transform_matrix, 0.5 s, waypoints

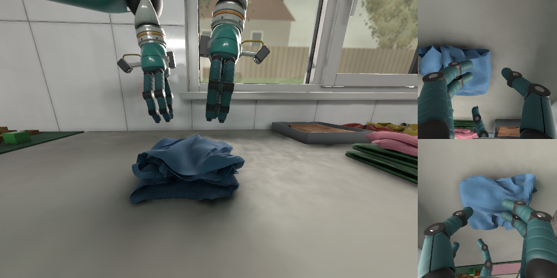R 475 -14 890, -4 13 -99, -100 0 4, 48, tips 0 -33 146, 12 32 147, -12 32 147. L 532 106 881, -1 -11 -99, 100 0 -1, 48, tips 0 33 146, 12 -32 147, -12 -32 147. Base. Head 0 15. Camera 183 0 911, 97 0 -26, 0 -100 0
right matrix: -0.002 -0.999 -0.043 0.475 -0.992 -0.004 0.129 -0.014 -0.129 0.043 -0.991 0.890; gripper: 0.048; thumb: 0.000 -0.033 0.146; index: 0.012 0.032 0.147; middle: -0.012 0.032 0.147
left matrix: -0.001 1.000 -0.009 0.532 0.993 0.000 -0.115 0.106 -0.115 -0.009 -0.993 0.881; gripper: 0.048; thumb: 0.000 0.033 0.146; index: 0.012 -0.032 0.147; middle: -0.012 -0.032 0.147
base: 0.000 0.000 0.000
head: 0.000 0.262

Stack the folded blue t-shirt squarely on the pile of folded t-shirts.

right matrix: 0.004 -1.000 -0.008 0.535 -0.992 -0.005 0.128 -0.023 -0.128 0.008 -0.992 0.872; gripper: 0.052; thumb: 0.000 -0.035 0.146; index: 0.012 0.033 0.147; middle: -0.012 0.033 0.147
left matrix: 0.000 1.000 -0.001 0.538 0.992 0.000 -0.123 0.091 -0.123 -0.001 -0.992 0.871; gripper: 0.052; thumb: 0.000 0.035 0.146; index: 0.012 -0.034 0.147; middle: -0.012 -0.033 0.147
head: 0.002 0.262
